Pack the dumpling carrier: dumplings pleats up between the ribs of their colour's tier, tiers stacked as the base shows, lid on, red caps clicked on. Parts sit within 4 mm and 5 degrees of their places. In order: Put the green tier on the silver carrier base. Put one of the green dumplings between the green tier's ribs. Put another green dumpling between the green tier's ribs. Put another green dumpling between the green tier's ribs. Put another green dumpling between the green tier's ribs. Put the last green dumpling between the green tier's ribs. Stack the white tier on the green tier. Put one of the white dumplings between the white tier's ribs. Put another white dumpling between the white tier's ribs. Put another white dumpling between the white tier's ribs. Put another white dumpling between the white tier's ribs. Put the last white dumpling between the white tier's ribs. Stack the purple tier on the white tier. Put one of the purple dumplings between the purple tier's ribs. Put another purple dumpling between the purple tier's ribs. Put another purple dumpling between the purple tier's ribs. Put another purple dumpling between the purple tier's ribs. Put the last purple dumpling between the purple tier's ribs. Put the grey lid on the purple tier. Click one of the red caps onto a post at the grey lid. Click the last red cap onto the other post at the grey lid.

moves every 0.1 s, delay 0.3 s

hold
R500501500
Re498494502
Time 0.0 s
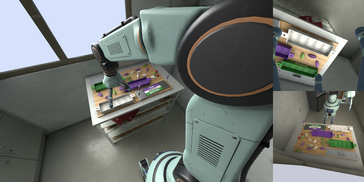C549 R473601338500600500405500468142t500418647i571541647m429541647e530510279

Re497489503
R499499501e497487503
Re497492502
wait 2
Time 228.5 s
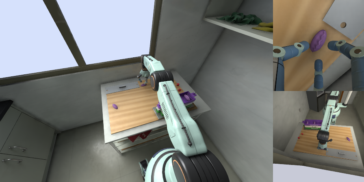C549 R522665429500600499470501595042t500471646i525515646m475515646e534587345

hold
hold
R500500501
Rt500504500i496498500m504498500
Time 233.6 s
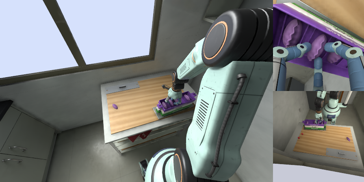C549 R570647355511599502594489532029t500476646i519510646m481510646e553517302

R500504500i498497498
R500508500500499501500t500504499i499497499m502497499
R500507500t500503499i500498500m501498500
Rt500502499i501499500m500499500
Rt500502499i501500500
Rt500501500i502501500m499501500
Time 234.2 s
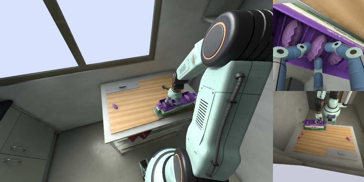C549 R570649355510599502594490533029t500476646i519510646m481510646e553518303

Rt500501500
hold
hold
R500500501i500500501m499500500
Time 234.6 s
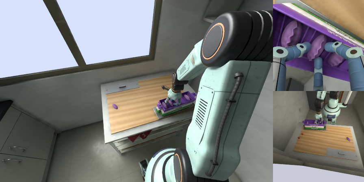C549 R570649355510599502594490533030t500475646i519511646m481511646e553518303

R501500502m499500500
Rt500499500i501501500
Ri503502500m498501500
R500497500t500498500i504502500m497502500
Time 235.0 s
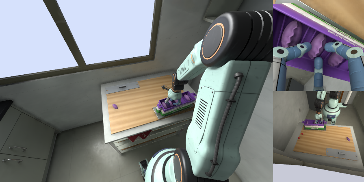C549 R570649355510599502594490533029t500476646i519511646m481511646e553518303

R500492500i504502501m497502501
R500487500i504502501m497502501
R500484500i501501500
R500485500
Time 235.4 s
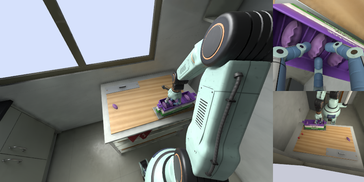C549 R571648356510599502594490533033t500475646i521512646m479512646e553517302

R500490500
R500495500
hold
hold
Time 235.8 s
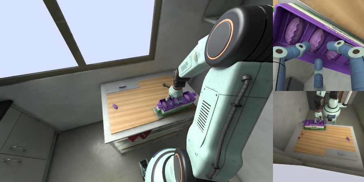C549 R571642356510599502594490533036t500474646i523513646m477513647e552515298

hold
R498493501t500497500i503501500m498501500
R495485501
R484482501500499500500
R471484502500497500500
